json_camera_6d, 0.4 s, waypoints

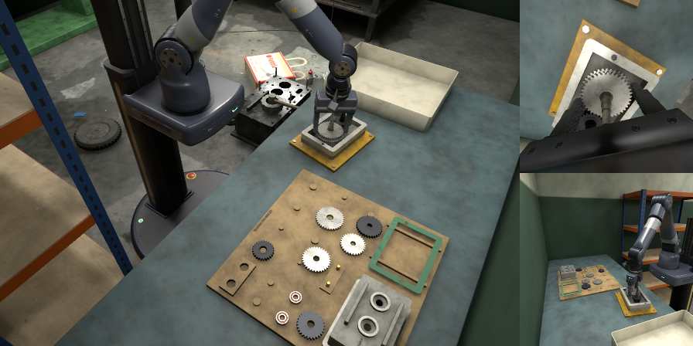R 213 -135 1138, -1 69 73, -100 -1 0, 81. Base. Camera 811, 0 -68 -73
{"arm": {"position": [0.213, -0.135, 1.138], "rotation": [-0.001, 0.726, -0.688, -1.000, -0.006, -0.005], "gripper": 0.081}, "base": [0.000, 0.000, 0.000]}

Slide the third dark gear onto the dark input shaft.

{"arm": {"position": [0.200, -0.137, 1.102], "rotation": [-0.001, 0.726, -0.688, -1.000, -0.006, -0.004], "gripper": 0.081}, "base": [0.000, 0.000, 0.000]}
